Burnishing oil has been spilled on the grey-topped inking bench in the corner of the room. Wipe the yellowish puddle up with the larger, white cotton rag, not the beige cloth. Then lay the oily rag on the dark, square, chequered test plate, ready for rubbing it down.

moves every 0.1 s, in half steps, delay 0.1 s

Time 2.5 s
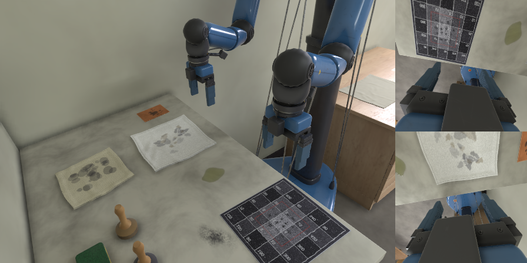C535 R496614463500600500445500584094e538578527 L546614381500600500445500584094e594578440

hold
R497498514498500501500 L488500511498502501500
R493496536496500505500 L469502526498504504500
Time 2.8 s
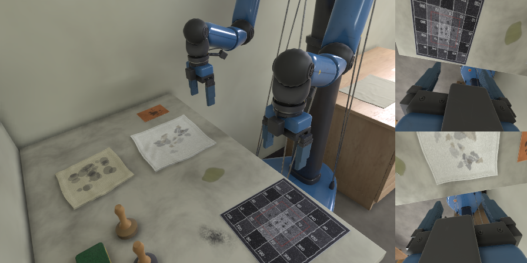C535 R496614463500600500445500584094e538578527 L546614381500600500445500584094e594578440

R486492558494498509500 L450504544496508505500
R483490575492498513500 L436506559496510508500
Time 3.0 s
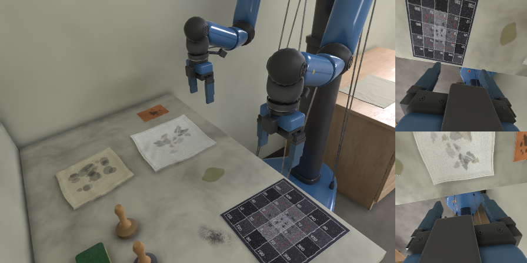C535 R495614466498600499445500584094e539579530 L543614383499600499447500585094e593579442

R482490583492498513500 L428508564496512508500
R480492584492498513500 L426508565496512508500
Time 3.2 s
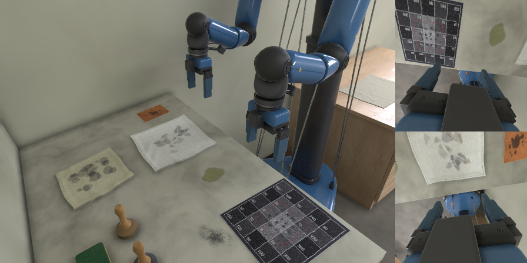C535 R493612477492600494445500583094e542582537 L534615391495600497451500587094e592580445

R481492581492498513500 L425508564497512509500
R482490580492500513500 L425508564497512509500
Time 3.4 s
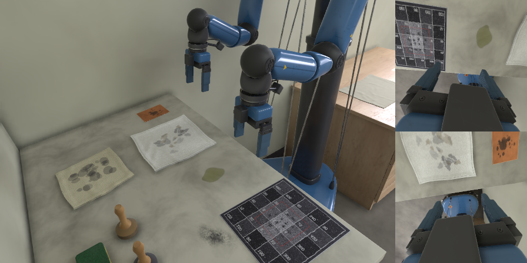C535 R490611486488599491444501583094e545585544 L525616399493600496455500589094e590580448

R482490580493500515500 L427508563497512509500
R482490580493498515500 L427508563497512509500
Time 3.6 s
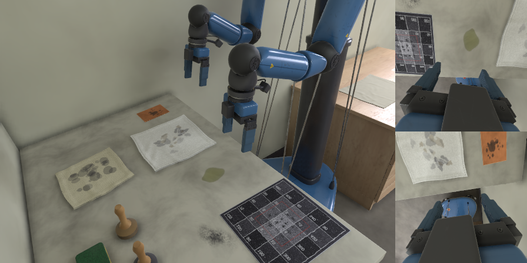C535 R488610495483598487444501583094e549587551 L517617406489599495459500591094e588580450

R484492569494498512500 L425508564497510509500
R487494552494500509500 L425506564497510509500
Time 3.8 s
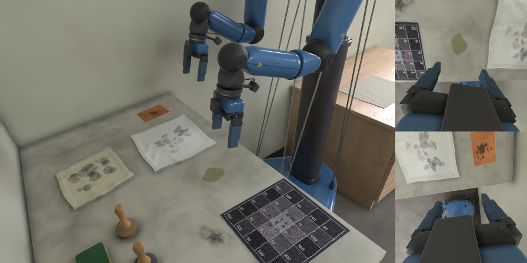C535 R487609503478596484443500582094e554588557 L509618412486599494463500593094e586580453

R493496532496500505500 L425508564497512509500
R496498512 L425510564498512511500
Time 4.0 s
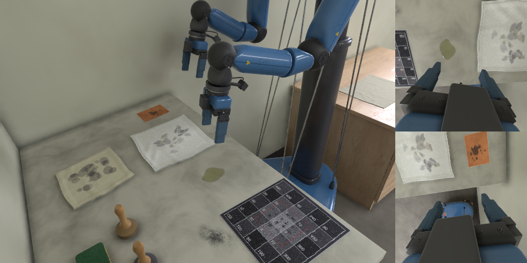C535 R485608509475595482443500582094e558588560 L500619420482598493467500594094e583579455

L427512563498512511500
L428516562498512511500
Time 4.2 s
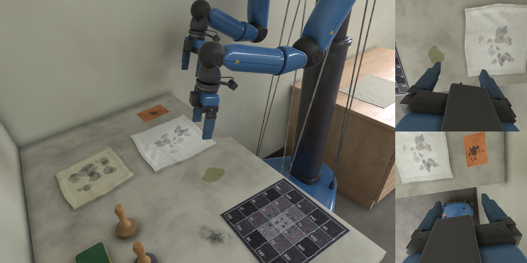C535 R485608509475595482442500582094e559588561 L492620427478597493471500596094e580578457

L428518562498512511500
L428522562498512508500
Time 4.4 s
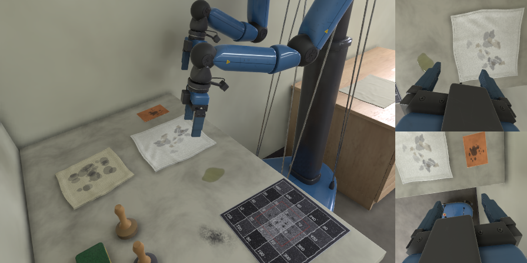C535 R485608509475595482443500582094e559588561 L486622432475597493475500597094e576576459

L428528562498512508500
L430532560500510510500
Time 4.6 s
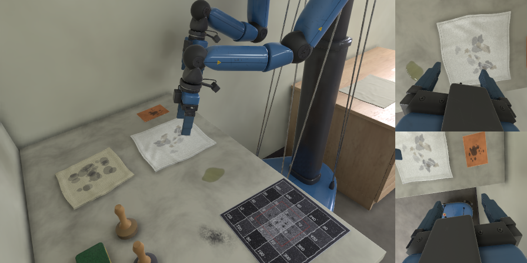C535 R485608509475595482443500582094e559588561 L476625441471596494480500598094e572574461

L442528550500508510500
L457522537500508507500
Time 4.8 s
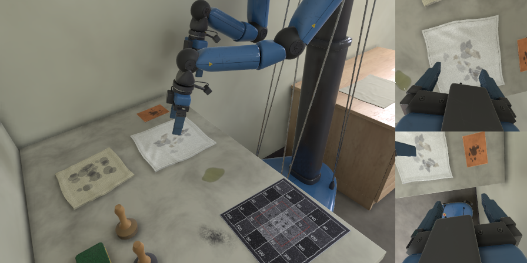C535 R485608509475595482443500582094e559588561 L469629447468595495484500599094e567571463

L476514519
L492504506499502503500
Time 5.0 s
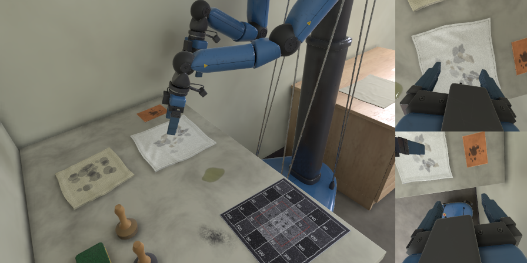C535 R485608509475595482443500582094e559588561 L464631451466594495486500599094e564569464

L500500500
hold
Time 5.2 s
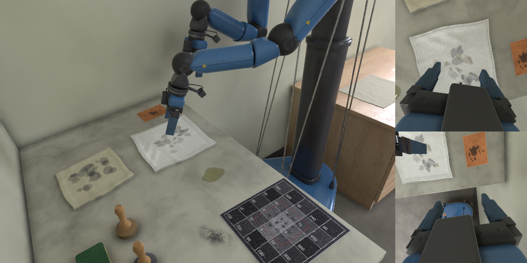C535 R485608509475595482443500582094e559588561 L464632451465594495487500599094e563568464

hold
L498514497
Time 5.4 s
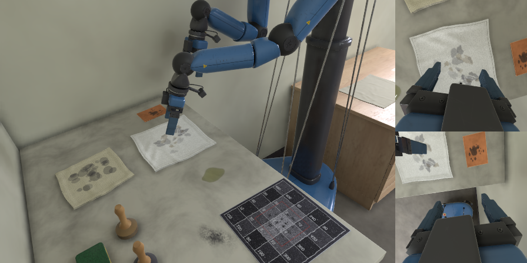C535 R485608509475595482443500582094e559588561 L464631451465594495487500599094e563568464

L493540493501498497500
L493552493
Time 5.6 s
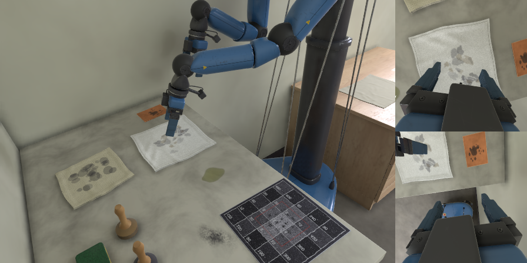C535 R485608509475595482443500582094e559588561 L464634451465594495487500599094e563568464

L494548495
L498540497
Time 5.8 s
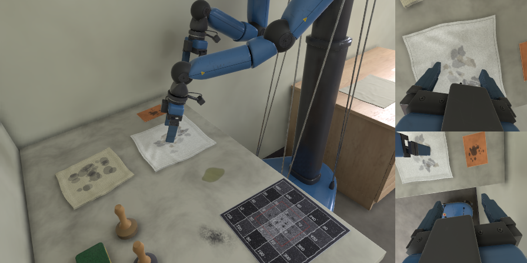C535 R485608509475595482443500582094e559588561 L463640450466594495486500599094e560565464

L499530498
L503518501
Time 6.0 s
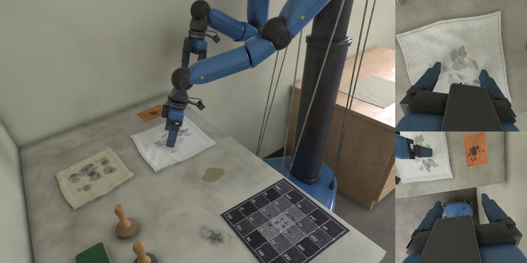C535 R485608509475595482443500582094e559588561 L462644449466594495486500599094e557563463

L503508501
hold
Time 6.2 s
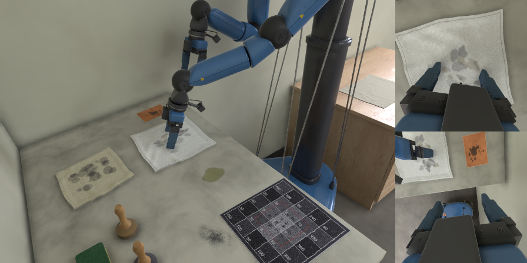C535 R485608509475595482443500582094e559588561 L462645449466594495486500599094e556562463

hold
L503506501500500500487
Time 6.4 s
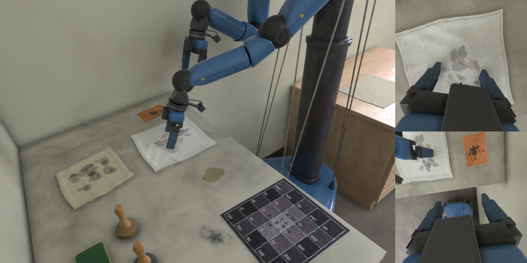C535 R485608509475595482443500582094e559588561 L462645449466594495486500599094e556562463

hold
L506506501502500499490
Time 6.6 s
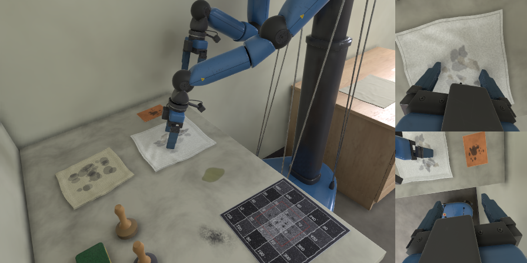C535 R485608509475595482443500582094e559588561 L462645449465594495486500599094e556562463

hold
L506508501499500498490
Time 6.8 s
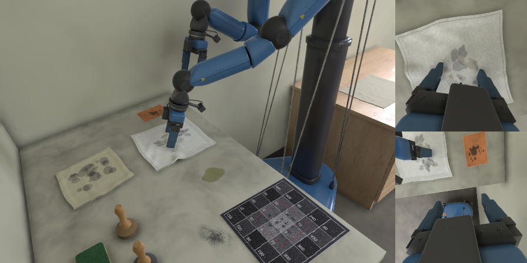C535 R485608509475595482443500582094e559588561 L463645449465594495486500599081e557562463

L506508501499500498490
L507508503502500499490
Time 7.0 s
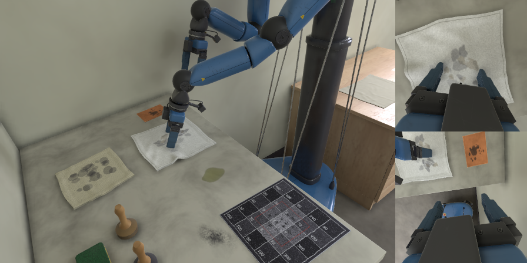C535 R485608509475595482443500582094e559588561 L463645449466594495486501599084e557562463

L508508502502500499490
L508508502499500498490
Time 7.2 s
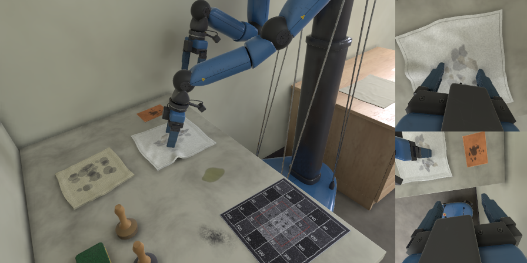C535 R485608509475595482443500582094e559588561 L463645449465594495486500599079e557563463

L508508502499500498490
L508508502502500499490
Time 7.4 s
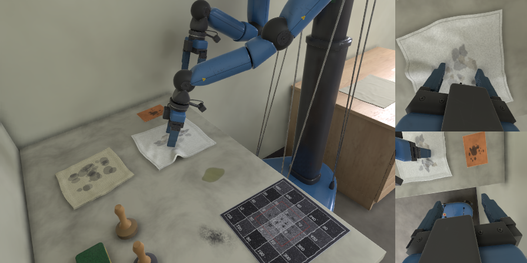C535 R485608509475595482443500582094e559588561 L463645450465594495486501599074e558563463

L508508502502500499490
L507508500501500497490
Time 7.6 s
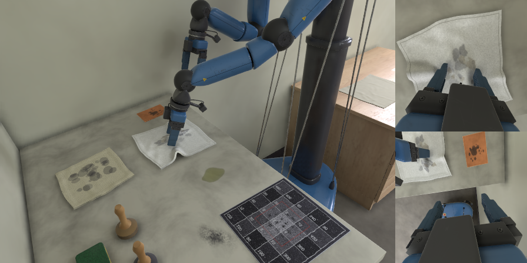C535 R485608509475595482443500582094e559588561 L463645450465594495486500599064e558564463

L508508502501500497490
L508508502501500497490
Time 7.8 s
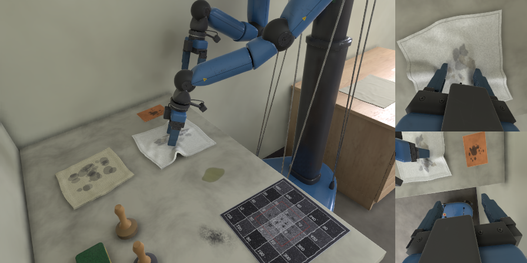C535 R485608509475595482443500582094e559588561 L464645450465594495486500599064e559564463

L508508502
L508508502500500500490
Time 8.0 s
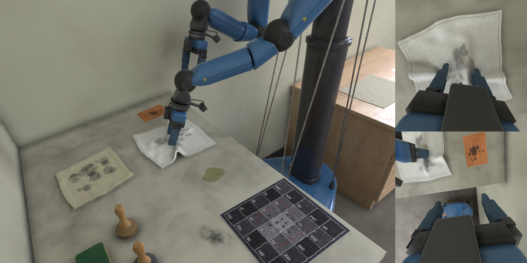C535 R485608509475595482443500582094e559588561 L464645450466594495486500599054e559564463

L508508502500500500490
L510504500501500497490
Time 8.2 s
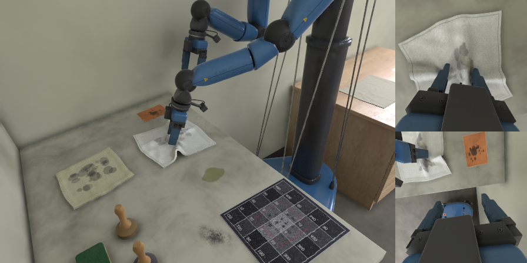C535 R485608509475595482443500582094e559588561 L464645450465593495486500599054e560565463

L511482495501498497490
L512452489502498499490
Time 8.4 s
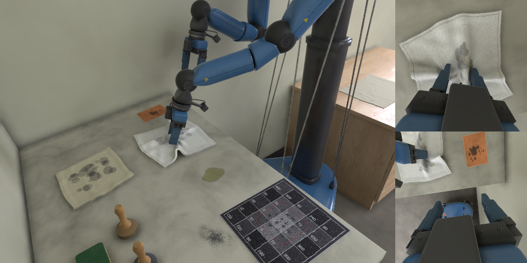C535 R485608509475595482443500582094e559588561 L465645450466594495486500599044e560566463

L511426485500496500490
L515412480500494500460
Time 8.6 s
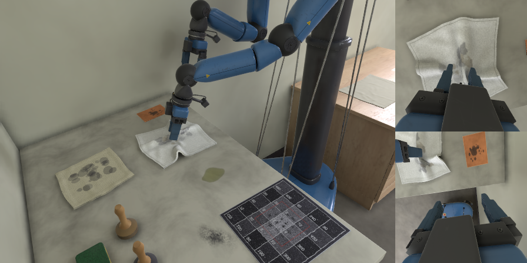C535 R485608509475595482443500582094e559588561 L466638448466594495485500599034e564568463

L525412469500492500500
L534420457500490500500
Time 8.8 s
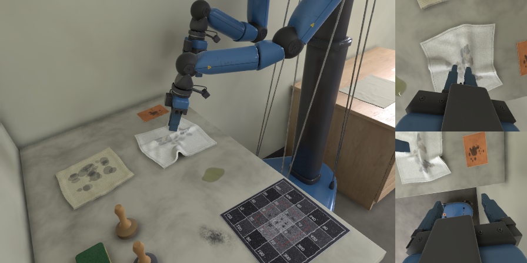C535 R485608509475595482443500582094e558588561 L468631446466594494483500599020e566570463

L544442441499486498500
L554464427501484497500
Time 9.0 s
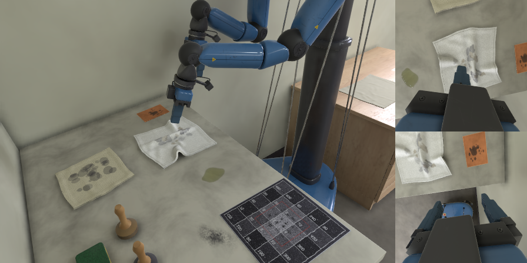C535 R485608509475595482443500582094e559588561 L472620440466594492478500598000e569572462

L558486419502482499500
L560502415500480500500
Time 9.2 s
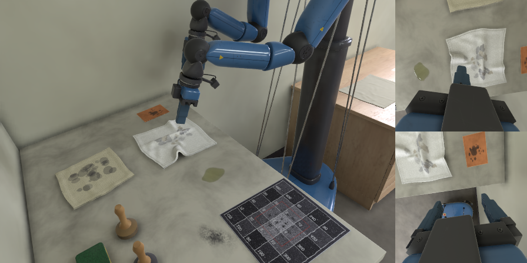C535 R485608509475595482443500582094e559588561 L478617432467594491472500596000e573574460

L563508415499480498500
L563508415499480498500
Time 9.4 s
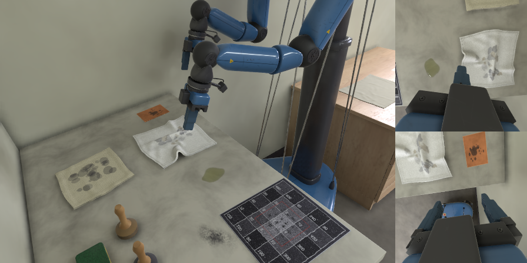C535 R485608509475595482443500582094e558588561 L483618425467594489466499594000e577576457

L561510416500480500500
L559510420500482500500
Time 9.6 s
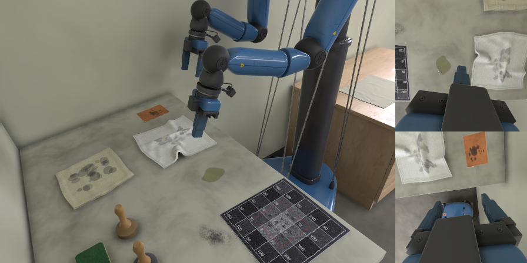C535 R485608509475595482443500582094e559588561 L490619415469594486459500591000e581578455

L548508435500484500500
L533504453497488499500
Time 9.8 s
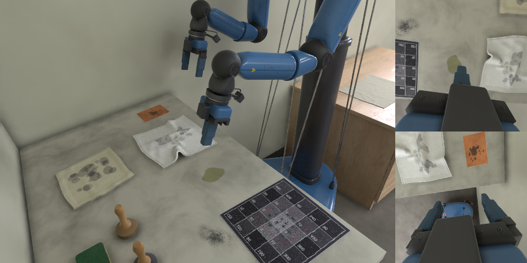C535 R485608509475595482443500582094e559588561 L498620405470594484452499587000e584579453

L517502476497494499500
hold
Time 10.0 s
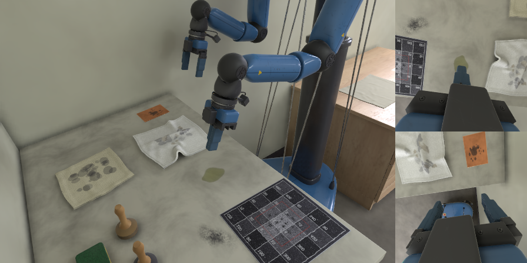C535 R485608509475595482443500582094e559588561 L501621400471594482448500586000e586579452

hold
hold
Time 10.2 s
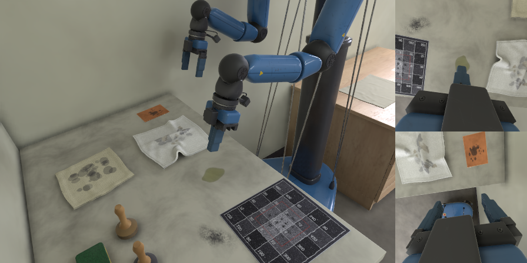C535 R485608509475595482443500582094e559588561 L502621400471594482448500585000e586579452

L485502520500504500540
L469506543500510500540
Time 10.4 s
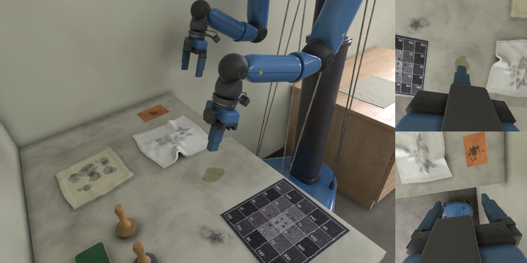C535 R485608509475595482443500582094e559588561 L501621401471594482448500586000e586579452

L454508561500514500540
L445508575500518500540
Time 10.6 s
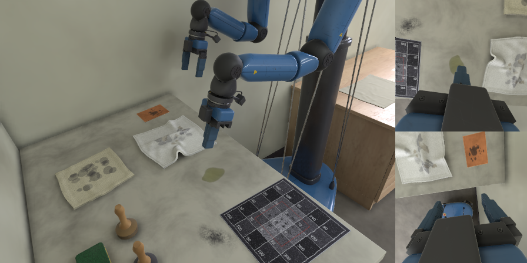C535 R485608509475595482443500582094e559588561 L498621405470594483451500587000e585579453

L441508580500518500540
L441510580500518500540
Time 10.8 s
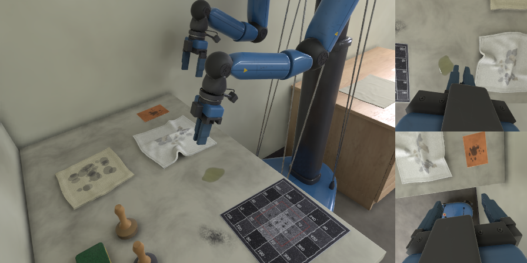C535 R485608509475595482443500582094e559588561 L490623415469594485459500591021e582578455

L442510579500518500540
L442508579501518502540
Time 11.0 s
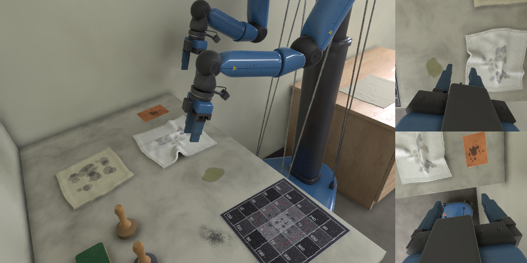C535 R485608509475595482443500582094e559588561 L484624424468594487465501594049e579577457

L442510579503520501537
L442510579500520500500
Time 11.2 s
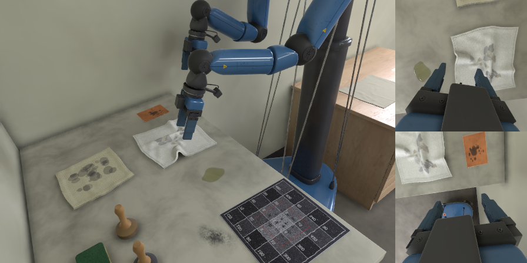C535 R485608509475595482443500582094e559588561 L477625432467594490472500596078e575575459

L444512577500518500500
L448518572500516500500
